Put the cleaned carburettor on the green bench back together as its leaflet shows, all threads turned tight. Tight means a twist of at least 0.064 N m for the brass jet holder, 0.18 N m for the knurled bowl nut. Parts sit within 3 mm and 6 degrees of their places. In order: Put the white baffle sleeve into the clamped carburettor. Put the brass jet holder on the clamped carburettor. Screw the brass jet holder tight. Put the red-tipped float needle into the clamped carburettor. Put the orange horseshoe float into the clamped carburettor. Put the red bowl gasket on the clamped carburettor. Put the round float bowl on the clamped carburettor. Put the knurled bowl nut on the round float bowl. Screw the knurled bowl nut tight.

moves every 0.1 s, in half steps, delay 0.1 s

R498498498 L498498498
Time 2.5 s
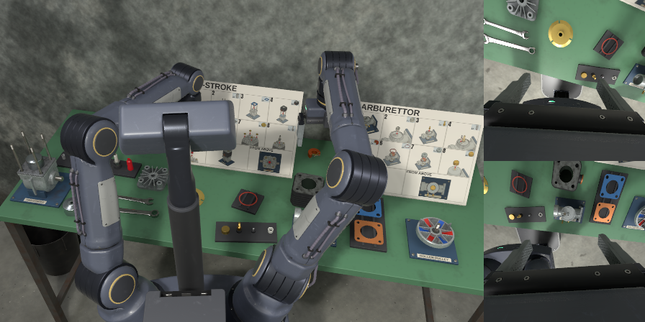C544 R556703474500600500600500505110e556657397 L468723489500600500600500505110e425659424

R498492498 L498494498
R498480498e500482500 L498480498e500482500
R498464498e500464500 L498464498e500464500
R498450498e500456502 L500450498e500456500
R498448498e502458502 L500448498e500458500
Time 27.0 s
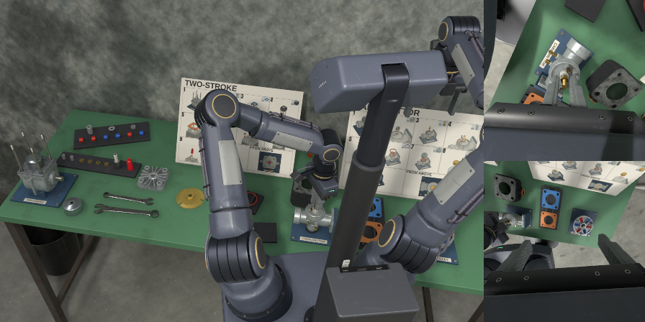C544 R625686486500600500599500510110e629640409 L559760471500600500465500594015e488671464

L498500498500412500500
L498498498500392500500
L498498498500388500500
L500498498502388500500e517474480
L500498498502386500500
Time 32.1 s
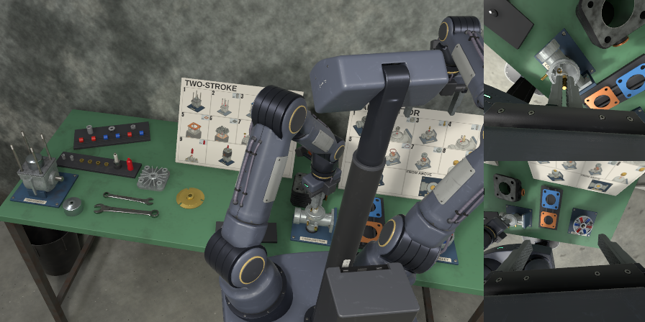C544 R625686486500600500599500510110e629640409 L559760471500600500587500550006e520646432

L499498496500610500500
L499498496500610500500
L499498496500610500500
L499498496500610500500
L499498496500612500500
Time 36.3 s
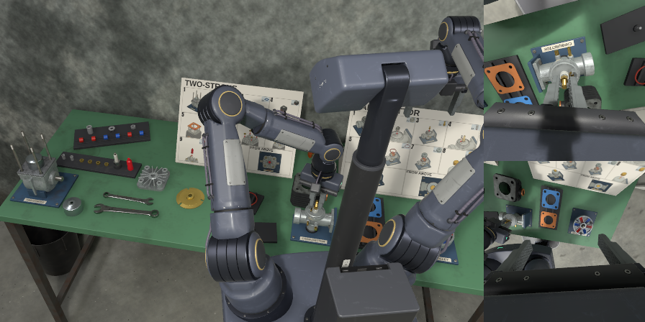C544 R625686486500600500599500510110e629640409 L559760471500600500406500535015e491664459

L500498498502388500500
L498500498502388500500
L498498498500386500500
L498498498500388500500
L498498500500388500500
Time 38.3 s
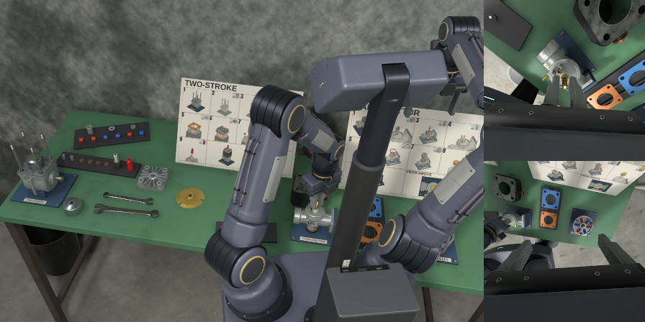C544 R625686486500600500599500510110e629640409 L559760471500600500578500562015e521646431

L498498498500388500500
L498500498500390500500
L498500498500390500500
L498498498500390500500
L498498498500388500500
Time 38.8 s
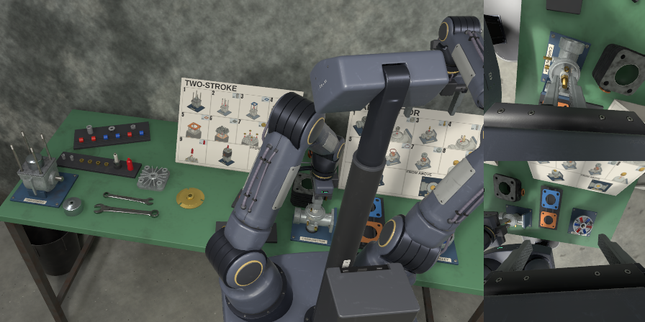C544 R625686486500600500599500510110e629640409 L559760471500600500487500599015e530646424

L498498498502414500500
L498500498502458500500
hold
hold
hold
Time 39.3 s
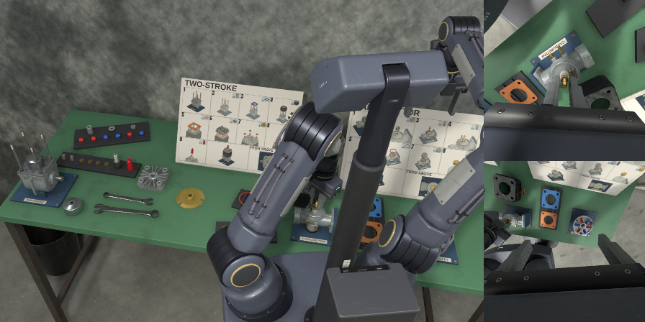C544 R625686486500600500599500510110e629640409 L559760471500600500432499573015e537647419

hold
hold
L498500498
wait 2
L498500500
hold
L498500498500500500485
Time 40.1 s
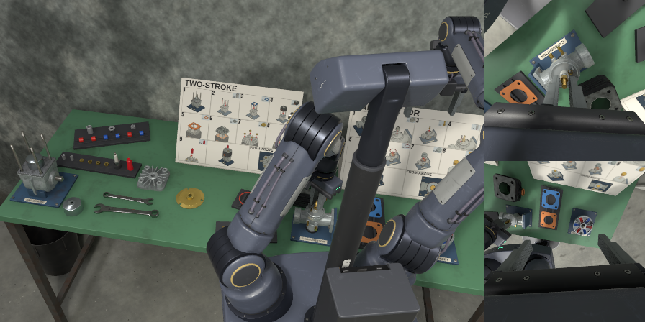C544 R625686486500600500599500510110e629640409 L559760471500600500433499574015e537647419

hold
hold
hold
hold
hold
L498498498500508498500
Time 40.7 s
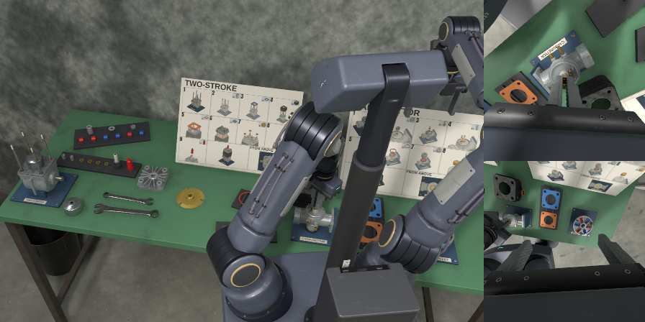C544 R625686486500600500599500510110e629640409 L559760471499600500433499574006e537647419

L498498498500546500500
L498498498500588500500
L498498498500606500500
L498498498500612500500
L498498498500610500500
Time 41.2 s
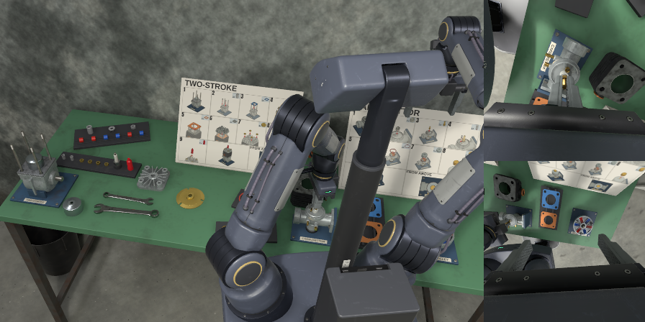C544 R625686486500600500599500510110e629640409 L559760471500600500481500598006e531646423

L498498498500612500500
L498498498500610500500
L498498498500612500500
L498498498500612500500
L498498498500612500500
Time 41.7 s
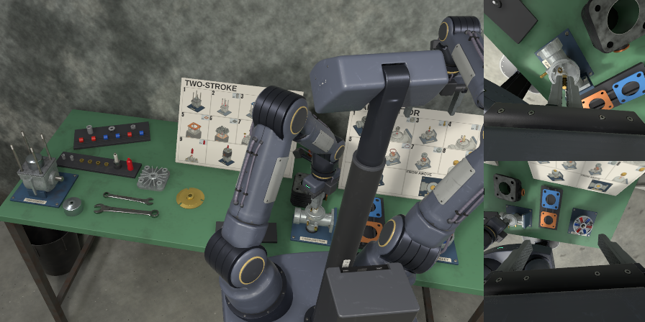C544 R625686486500600500599500510110e629640409 L559760471500600500581500558006e521646431

L498498498500612500500
L498498498500612500500
L498498498500612500500
L498498498500610500500
L498498498500612500500
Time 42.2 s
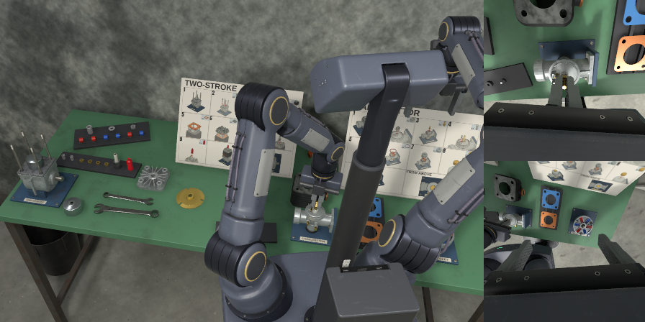C544 R625686486500600500599500510110e629640409 L559760471500600500591500460006e512648439

L498498498500612500500
L496498497500610500500
L496498497500612500500
L496498497502612500500
L496496497500612500500
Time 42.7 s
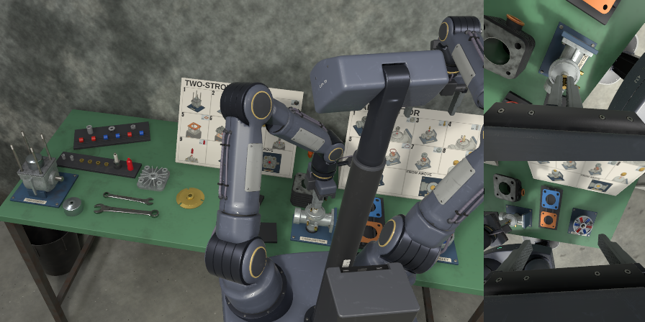C544 R625686486500600500599500510110e629640409 L560761471500600500510500401006e505652446

L496496497500610500500
L496496497500612500500
L496496497500612500500
L496496497502614500500
L496496497502610500500
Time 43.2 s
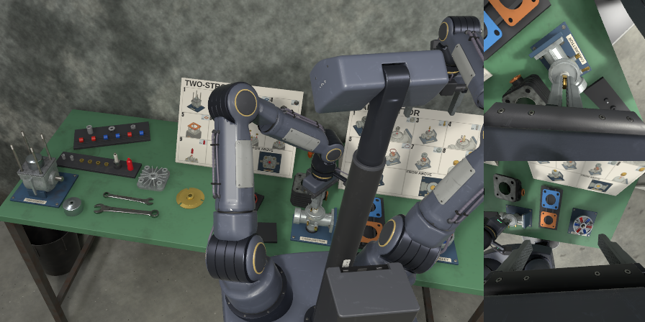C544 R625686486500600500599500510110e629640409 L559761471500600500420500441006e497657453

L496496497500610500500e475530528
L496496497500612500500
L496496497500614500500
L498496498500612500500
L498496498500612500500
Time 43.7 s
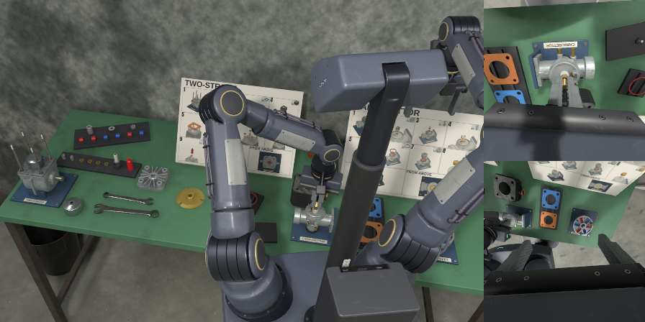C544 R625686486500600500599500510110e629640409 L559761471500600500408500539006e491665459

L498496498500610500500
L498496498500604500500
L496496497500564500500
L498496498500524500500
hold
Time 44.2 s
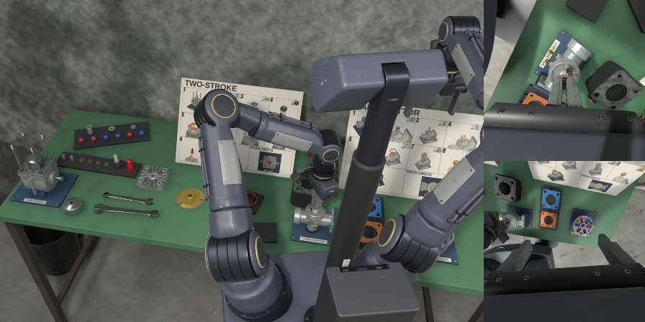C544 R625686486500600500599500510110e629640409 L559761471500600500465500594006e487671464

hold
hold
hold
L499494496
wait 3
L499494496500500500510
L499494496500500500509
hold
hold
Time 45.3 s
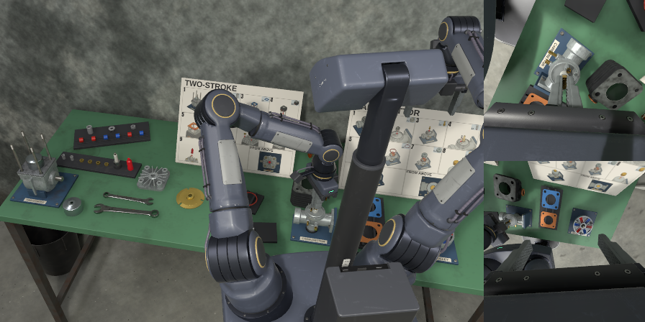C544 R625686486500600500599500510110e629640409 L559761471500600500465500594006e487671464

hold
hold
L498500500500474500500
L498498500500430500500
L498498498500400500500e511478483
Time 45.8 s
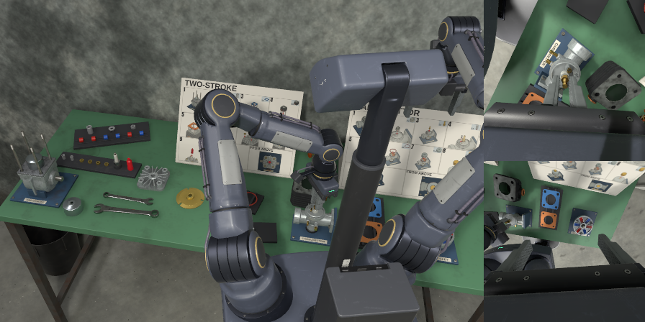C544 R625686486500600500599500510110e629640409 L559760471500600500459500591015e488671464

L499498496500390500500
L498498498500388500500
L500498498502388500500
L498500498502386500500
L498498498500386500500
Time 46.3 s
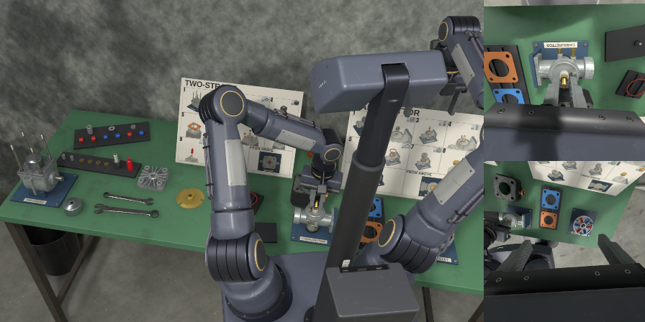C544 R625686486500600500599500510110e629640409 L559760471500600500401500516015e492663458

L498498498500388500500
L500498500500386500500
L498500498500386500500
L498498500500390498500
L498498498500390500500
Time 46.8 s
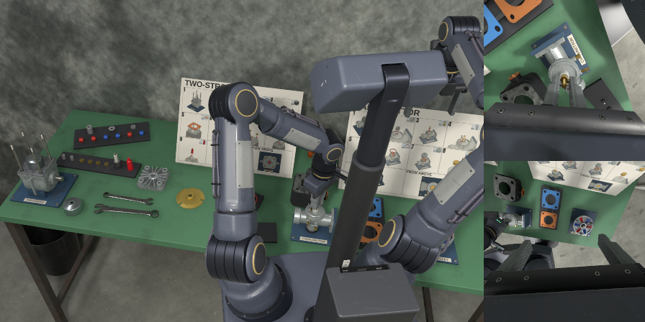C544 R625686486500600500599500510110e629640409 L559760471500600500430500429015e499656451

L498498498500388500500
L500498498502390500500
L498498498500388500500
L498500498500390500500
L498498500500386500500
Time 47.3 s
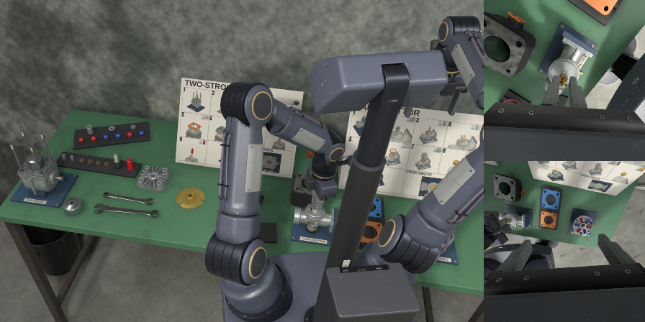C544 R625686486500600500599500510110e629640409 L560760471500600500534500406015e506651444

L498498498500390500500
L498498498500390500500
L498500498500388500500
L498498498500390498500e524492479
L498498498502388500500
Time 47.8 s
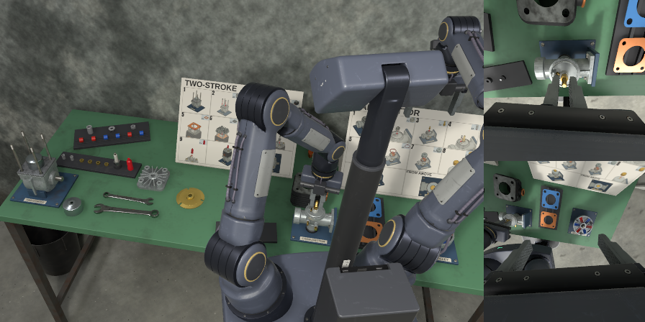C544 R625686486500600500599500510110e629640409 L559760471500600500598500483015e514647437

L498500498500388500500
L498500498500386500500
L498498500500390500500
L498498498502388500500
L498500498502390500500
